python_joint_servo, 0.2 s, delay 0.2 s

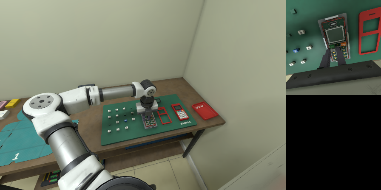R joints -30 101 93 120 82 82 101, 600 -209 43, -1 0 -100, -17 -98 0, 20. Torso joints 568. Base. Camera 247 -33 568, 69 -30 -66, -40 -92 0
arm.servo_j([-0.524, 1.757, 1.630, 2.102, 1.432, 1.431, 1.755])
arm.gripper.move(0.020)
torso.move(0.568)
base.move(0.000, 0.000, 0.000)

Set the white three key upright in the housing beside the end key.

arm.servo_j([-0.589, 1.772, 1.599, 2.132, 1.408, 1.445, 1.789])
arm.gripper.move(0.023)
